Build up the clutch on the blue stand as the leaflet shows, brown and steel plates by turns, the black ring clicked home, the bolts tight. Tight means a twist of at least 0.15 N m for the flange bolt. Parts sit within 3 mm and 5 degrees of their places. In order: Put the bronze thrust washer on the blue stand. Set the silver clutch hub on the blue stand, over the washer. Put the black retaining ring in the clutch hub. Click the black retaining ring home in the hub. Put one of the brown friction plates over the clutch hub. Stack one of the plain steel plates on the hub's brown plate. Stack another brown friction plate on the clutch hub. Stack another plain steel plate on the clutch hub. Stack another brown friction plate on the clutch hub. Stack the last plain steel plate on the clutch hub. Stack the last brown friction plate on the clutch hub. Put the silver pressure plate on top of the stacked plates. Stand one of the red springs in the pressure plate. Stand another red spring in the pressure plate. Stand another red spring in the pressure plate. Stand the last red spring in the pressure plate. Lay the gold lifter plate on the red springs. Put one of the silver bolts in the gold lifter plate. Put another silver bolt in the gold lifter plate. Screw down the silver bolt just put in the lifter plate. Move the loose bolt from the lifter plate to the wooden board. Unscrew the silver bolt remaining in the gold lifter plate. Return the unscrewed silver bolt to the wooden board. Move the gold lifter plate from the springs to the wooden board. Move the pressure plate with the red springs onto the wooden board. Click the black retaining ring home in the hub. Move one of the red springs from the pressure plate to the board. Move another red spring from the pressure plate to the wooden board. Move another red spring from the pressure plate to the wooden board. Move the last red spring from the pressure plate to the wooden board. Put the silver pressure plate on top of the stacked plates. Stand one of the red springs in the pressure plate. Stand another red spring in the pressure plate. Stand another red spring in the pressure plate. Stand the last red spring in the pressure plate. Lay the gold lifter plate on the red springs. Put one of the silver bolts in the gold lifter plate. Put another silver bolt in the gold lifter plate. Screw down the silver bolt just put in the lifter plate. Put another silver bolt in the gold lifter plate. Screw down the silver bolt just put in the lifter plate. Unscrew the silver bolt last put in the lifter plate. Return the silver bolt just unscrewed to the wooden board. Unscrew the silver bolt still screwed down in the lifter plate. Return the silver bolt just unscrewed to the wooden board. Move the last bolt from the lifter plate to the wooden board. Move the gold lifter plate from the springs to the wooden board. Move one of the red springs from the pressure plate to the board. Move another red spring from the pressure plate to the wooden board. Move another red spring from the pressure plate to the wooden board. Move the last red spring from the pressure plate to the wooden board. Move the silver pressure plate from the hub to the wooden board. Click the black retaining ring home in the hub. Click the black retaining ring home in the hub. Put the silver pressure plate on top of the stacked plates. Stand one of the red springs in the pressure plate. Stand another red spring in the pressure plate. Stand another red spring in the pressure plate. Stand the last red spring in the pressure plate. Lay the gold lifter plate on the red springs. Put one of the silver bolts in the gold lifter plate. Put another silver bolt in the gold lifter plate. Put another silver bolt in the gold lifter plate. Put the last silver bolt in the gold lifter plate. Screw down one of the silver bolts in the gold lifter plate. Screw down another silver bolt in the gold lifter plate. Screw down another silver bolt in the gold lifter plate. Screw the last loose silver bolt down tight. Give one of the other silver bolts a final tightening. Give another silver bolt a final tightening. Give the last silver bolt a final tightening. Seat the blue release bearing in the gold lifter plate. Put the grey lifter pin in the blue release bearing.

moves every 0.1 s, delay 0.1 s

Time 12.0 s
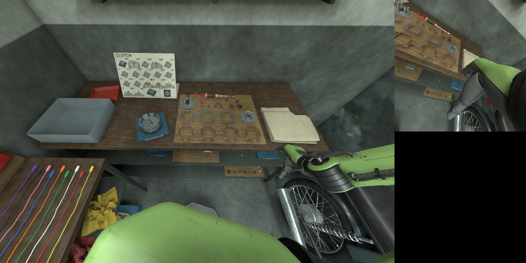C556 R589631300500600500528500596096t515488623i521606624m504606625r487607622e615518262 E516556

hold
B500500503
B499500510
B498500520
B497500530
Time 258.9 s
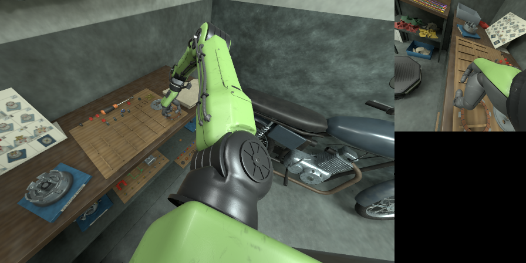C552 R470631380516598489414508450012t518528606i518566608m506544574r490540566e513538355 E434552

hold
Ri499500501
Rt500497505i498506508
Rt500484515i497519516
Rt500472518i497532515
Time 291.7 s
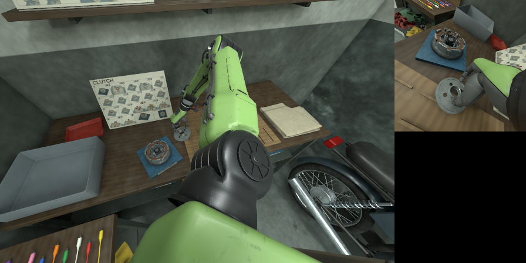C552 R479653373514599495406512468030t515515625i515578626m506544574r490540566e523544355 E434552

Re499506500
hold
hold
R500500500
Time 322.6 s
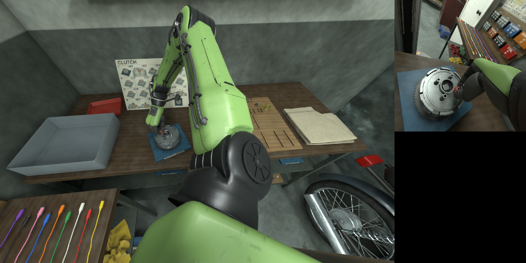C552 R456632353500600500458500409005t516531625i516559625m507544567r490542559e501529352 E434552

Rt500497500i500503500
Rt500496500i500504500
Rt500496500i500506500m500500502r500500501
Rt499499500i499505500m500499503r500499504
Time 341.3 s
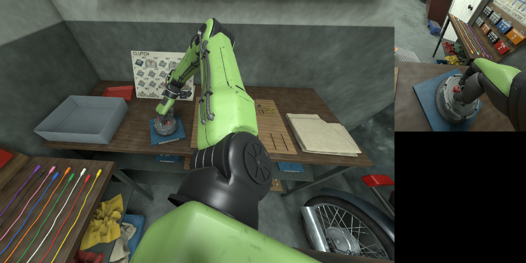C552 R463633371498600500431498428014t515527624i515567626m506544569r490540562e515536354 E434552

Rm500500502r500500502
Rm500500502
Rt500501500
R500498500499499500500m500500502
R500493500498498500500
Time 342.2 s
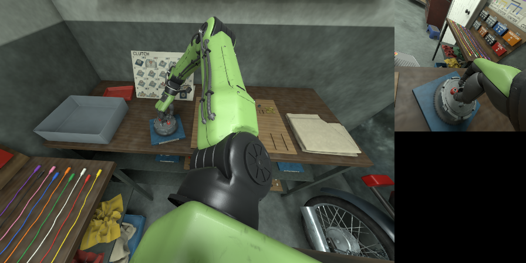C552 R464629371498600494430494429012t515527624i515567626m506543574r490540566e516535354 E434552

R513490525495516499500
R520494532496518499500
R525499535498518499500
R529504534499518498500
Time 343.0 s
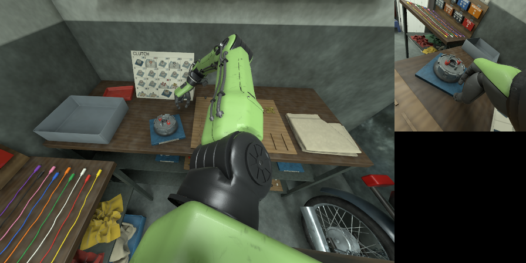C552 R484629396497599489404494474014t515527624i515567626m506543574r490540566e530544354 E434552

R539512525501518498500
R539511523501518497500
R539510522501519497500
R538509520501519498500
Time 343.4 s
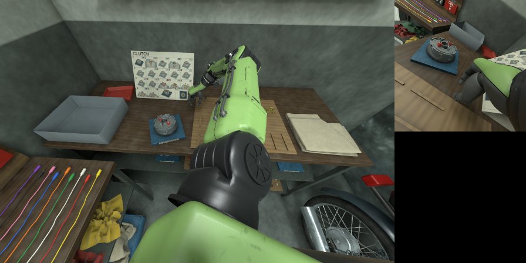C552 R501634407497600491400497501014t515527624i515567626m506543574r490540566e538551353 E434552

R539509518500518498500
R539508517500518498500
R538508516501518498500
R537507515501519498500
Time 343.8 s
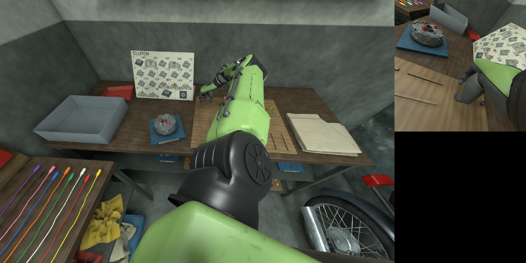C552 R518637415497600492404500529014t515527624i515567626m506543574r490540566e545556351 E434552

R536506513501519498500
R536506512501519498500
R533506512502518498500
R527506511502516498500
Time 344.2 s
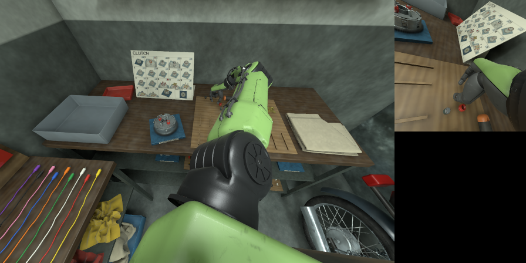C552 R534640420497600493416501555014t515527624i515567626m506543574r490540566e550560349 E434552

R521506509502514498500
R514504508502511498500
R508503506502508499500
R504502503502505499500
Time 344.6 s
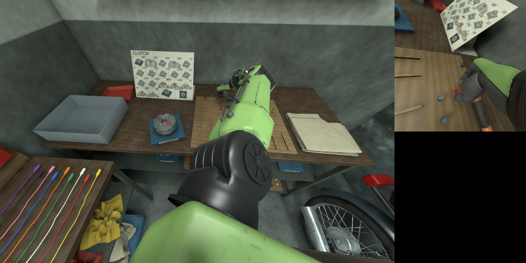C552 R542642424499600497428502570014t515527624i515567626m506543574r490540566e552562347 E434552

R502501502501503499500
R501500500
hold
hold
hold
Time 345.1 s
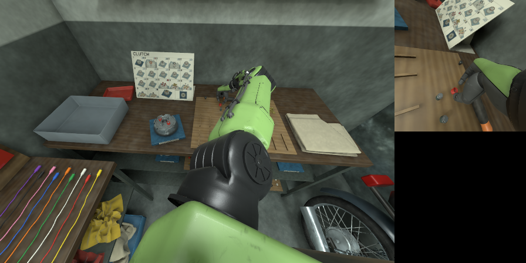C552 R544643425499600498431501572014t515527624i515567626m506543574r490540566e553563347 E434552

R500500500
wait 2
R499504500500501500500
R499509499500503500500
R500510499501504500500
R500508499501504500500
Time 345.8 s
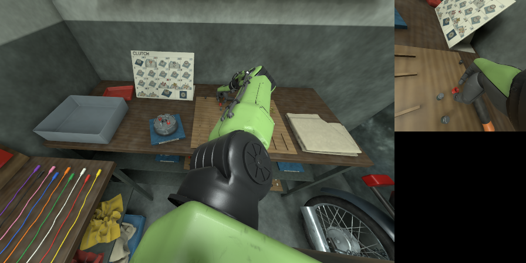C552 R543645425500600498432501574014t515527624i515567626m506543574r490540566e553563347 E434552

R500505499501503500500
R500503500
hold
hold
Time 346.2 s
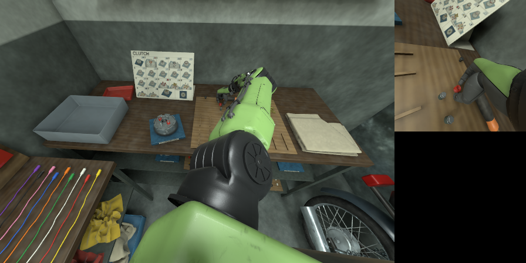C552 R543647425499600499436500576014t515527624i515567626m506543574r490540566e554564346 E434552

Rt500504500i500495500
Ri500494500
Rt500504500i500494500
Rt500504500i501494500
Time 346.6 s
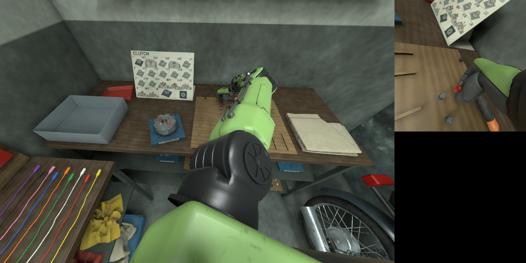C552 R543647425499600499436500576008t515530624i515563626m506543574r490540566e554564346 E434552

Ri501494500
Rt500500499i500497499
Rt501504499i501494498m500500499r500500499
Rt501506498m500500497r500500497
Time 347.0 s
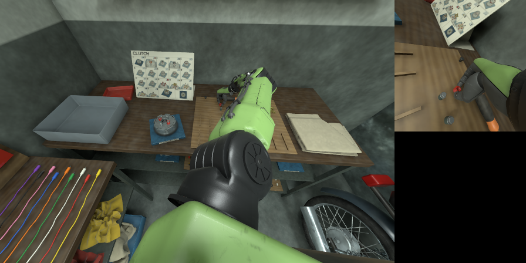C552 R543647425499600499436500576007t515530624i516560626m506543574r490540566e554564346 E434552

Rt501507499
Rm500500497r500500497
Rm500500497r500500497
Rt500504499i500496499m500500497
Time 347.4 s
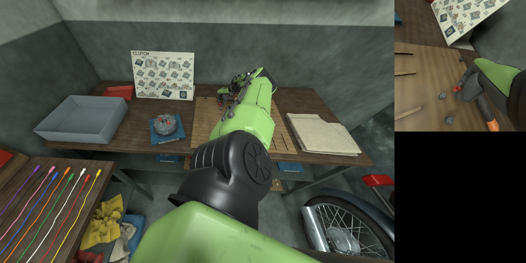C552 R543647425499600499436500576006t515531624i516560626m507544570r490540562e554564346 E434552

Rr500501498
hold
R500495500r500501500e500494500
R500487500e500486500
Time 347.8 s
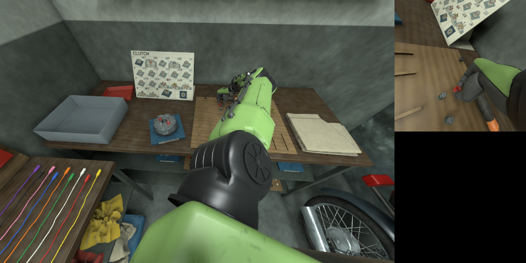C552 R543647425499600499436500576006t515531624i516560626m507544568r490541560e554564346 E434552

R500482499e500481500
R500482499e500481500
R500488499e500487500
Re500494500
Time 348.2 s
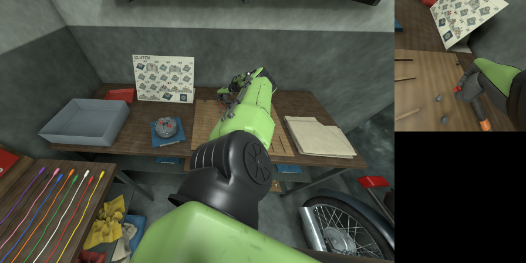C552 R543647425500600499436500576006t515531624i516560626m507544568r490541560e554564346 E434552

hold
hold
hold
hold
B501500496
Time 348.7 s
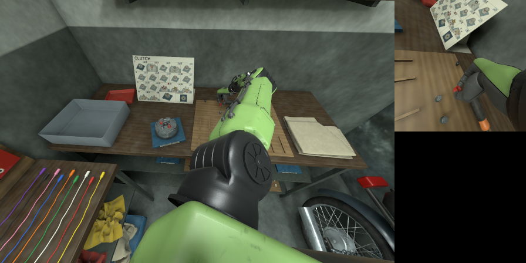C552 R543647425500600499436500576006t515531624i516560626m507544568r490541560e554564346 E434552

B503500483
B507500465
R502500499500501500500 B509500453
B509500452
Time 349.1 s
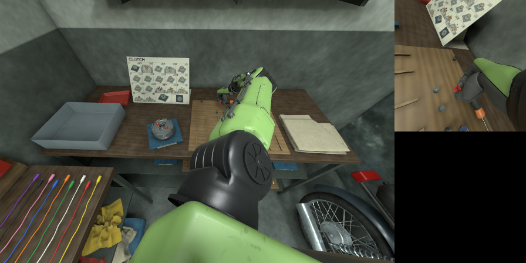C552 R543647425500600499436501576006t515531624i516560626m507544568r490541560e554564346 E434552

B508500460
B505500476
R498499500
R497499500t502505499
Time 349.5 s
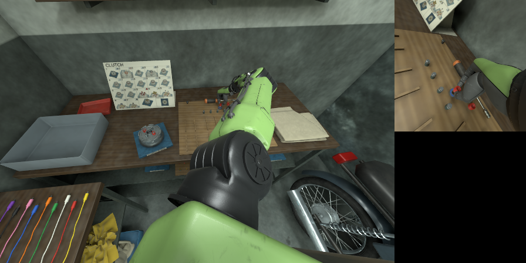C552 R544648425499600499436501577006t515531624i516560626m507544568r490541560e554564346 E434552

hold
hold
hold
hold
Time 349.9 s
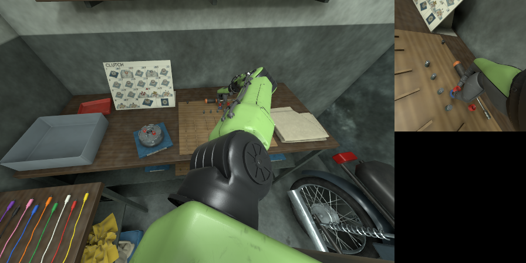C552 R543647425500600499436501577006t516531624i516560626m507544568r490541560e554564346 E434552

hold
hold
hold
R488499500500498500500t500505499
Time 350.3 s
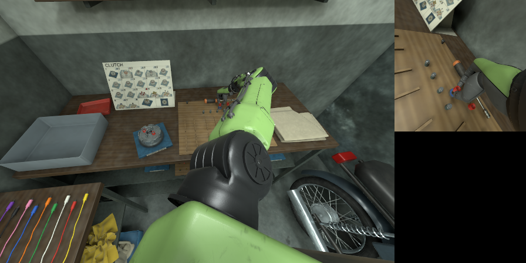C552 R543647425500600499436501577006t516531624i516560626m507544568r490541560e554564346 E434552

R475497500499496500500
R463497499498495501500
R455498496498494501500
R450499493499494501500
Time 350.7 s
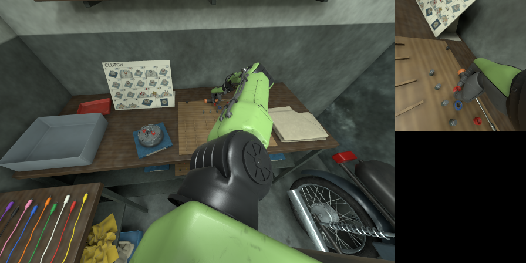C552 R531646424499600497432501573006t516531624i516560626m507544568r490541560e551561348 E434552

R449500490500494501500
R450500488500494501500
R450500486500494501500
R450499485500494501500
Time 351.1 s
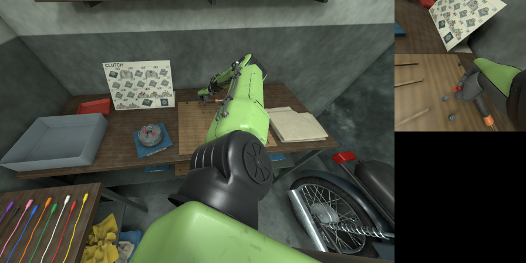C552 R509647420498600496425501566006t516531624i515560626m507544568r490541560e544556351 E434552

R451497483500494501500
R453496480500495502500
R454494478501495502500
R454493476501495501500
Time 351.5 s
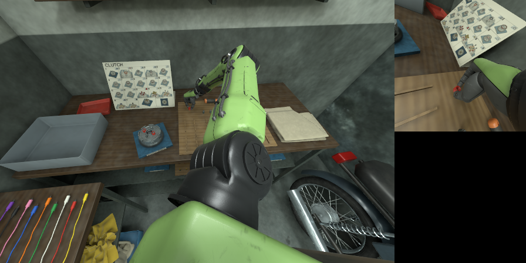C552 R489646412497600496420500560006t516531624i515560626m507544568r490541560e537551353 E434552

R455492475500495501500t499504499
R457491474500495501500
R458489472500495502500
R459488470501495502500
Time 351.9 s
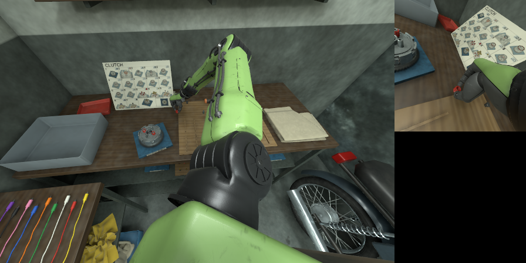C552 R469642401496600497416498554006t515531624i516560626m507544568r490541560e529545355 E434552

R461486469501495502500
R463485468500495502500
R464484467500496502500
R466483465500496502500
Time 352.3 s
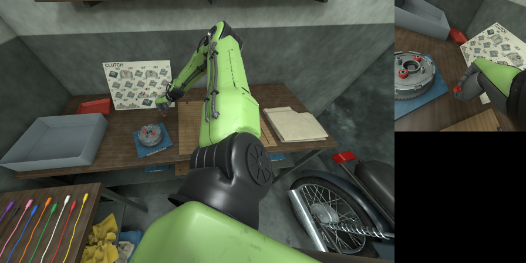C552 R452637388494600497412496547006t515531624i516560626m507544568r490541560e521537355 E434552

R469484462500496501500
R472487459501497500500
R475491457501497499500
R482497458500498497500
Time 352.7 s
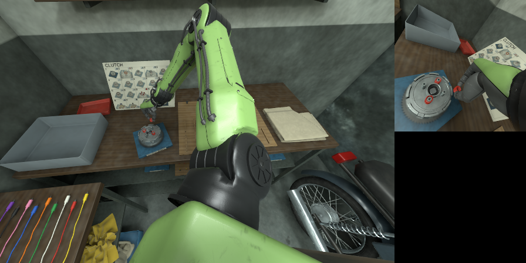C552 R439631371493600498410495543006t515531624i516560626m507544568r490541560e511529353 E434552

R489504462500499496500t502505498i501495498
R494507471500500496500t502506498i501494498m500500499r500500499
R498507480500500497500
R500506488500500498500t500505499i500496499
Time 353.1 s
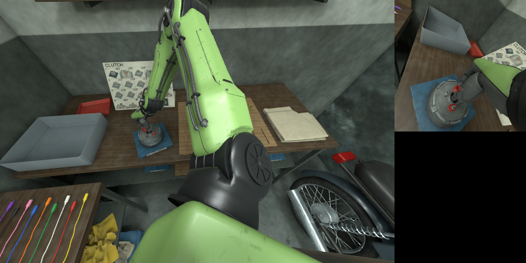C552 R434632357499600499409499542006t516531624i516559625m507544568r490541560e497522349 E434552

R501504492t500504499
Rr500500501
hold
R500500500m500500501
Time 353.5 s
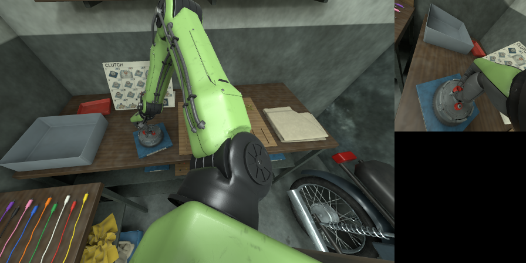C552 R434634354500600499409501542006t515531624i516560626m507544567r490541560e493522347 E434552

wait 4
R499500499
R499499499500499500500
hold
hold
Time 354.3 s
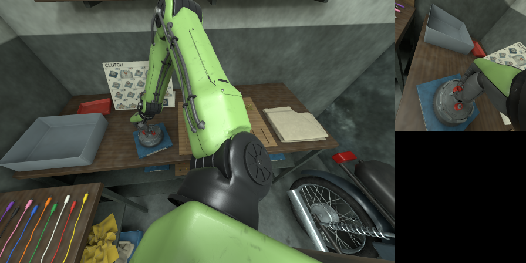C552 R434634354500600499409501541006t515531624i516560626m507544568r490541560e493522347 E434552

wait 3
R500501499
R500502499
R500503500e501504500
R500504500e502505500
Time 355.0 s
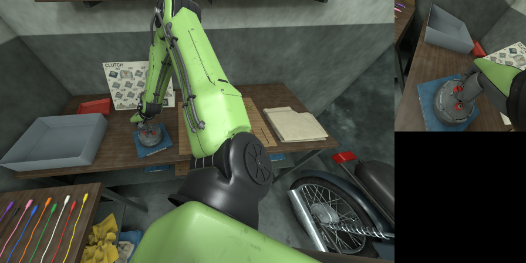C552 R434634354501600499409501541006t515531624i516560626m507544568r490541560e492522347 E434552

R500504500e500505500
R500504500e499504500
R500504500e499504500
R500505499e499505500
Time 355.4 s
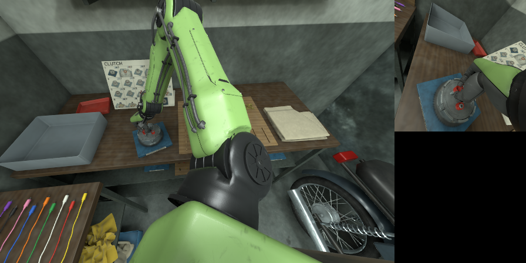C552 R434634354500600499409501541006t515531624i516560626m507544568r490541560e493521347 E434552

R500505500e499505500
R500505500e499505500
R500504500e500504500
R500504500e500504500
